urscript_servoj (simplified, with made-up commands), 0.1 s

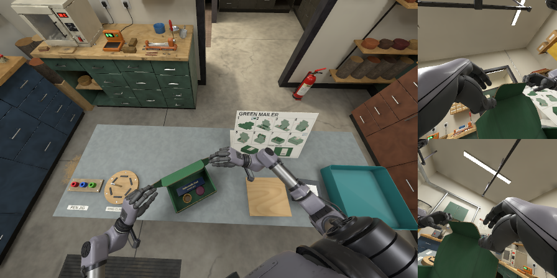R joints -15 29 106 143 -56 -96, 383 -138 229, 37 88 -28, 25 19 95, 33, tips 14 23 124, 23 70 125, 5 70 126, -11 40 64, -27 38 57. L joints -15 30 106 144 -57 -96, 382 140 230, 37 -89 -27, -25 19 -95, 32, tips 15 -23 124, 23 -70 125, 5 -70 125, -11 -40 63, -27 -38 57. Torso joints 604. Base. Camera 217 -29 838, 41 -21 -89, -46 -89 0
right: servoj([-0.2542, 0.5059, 1.8502, 2.4986, -0.9832, -1.6694])
right: rq_move(168)
right: set_thumb([0.014, 0.023, 0.124])
right: set_index([0.023, 0.070, 0.125])
right: set_middle([0.005, 0.070, 0.126])
right: set_ring([-0.011, 0.040, 0.064])
right: set_little([-0.027, 0.038, 0.057])
left: servoj([-0.2544, 0.5155, 1.8455, 2.5168, -0.9903, -1.6803])
left: rq_move(170)
left: set_thumb([0.015, -0.023, 0.124])
left: set_index([0.023, -0.070, 0.125])
left: set_middle([0.005, -0.070, 0.125])
left: set_ring([-0.011, -0.040, 0.063])
left: set_little([-0.027, -0.038, 0.057])
set_torso([0.604])
set_base([0.000, 0.000, 0.0000])

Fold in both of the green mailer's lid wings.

right: servoj([-0.1703, 0.5260, 1.7854, 2.4152, -1.1308, -1.8039])
right: rq_move(165)
right: set_thumb([0.014, 0.022, 0.124])
right: set_index([0.022, 0.071, 0.126])
right: set_middle([0.005, 0.071, 0.125])
right: set_ring([-0.011, 0.040, 0.066])
right: set_little([-0.027, 0.038, 0.059])
left: servoj([-0.1682, 0.5329, 1.7785, 2.4307, -1.1401, -1.8124])
left: rq_move(165)
left: set_thumb([0.015, -0.022, 0.124])
left: set_index([0.022, -0.071, 0.125])
left: set_middle([0.005, -0.071, 0.125])
left: set_ring([-0.011, -0.040, 0.066])
left: set_little([-0.027, -0.037, 0.060])
